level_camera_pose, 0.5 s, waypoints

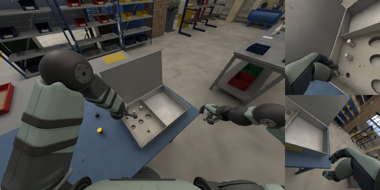R 347 484 268, 0 100 1, 1 -1 100, 31, tips 12 17 105, 20 61 105, 6 61 105, -8 34 55. L -114 580 340, -1 100 0, 4 1 -100, 7, tips 13 -30 105, 20 -47 105, 5 -52 106, -8 -36 47. Base. Head 0 49. Camera 684, 0 75 66, 100 0 0
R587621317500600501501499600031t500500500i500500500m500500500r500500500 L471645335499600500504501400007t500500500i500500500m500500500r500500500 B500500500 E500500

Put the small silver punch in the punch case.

L472652334495600503504503400000t500487496i499504499m500509496r500501500
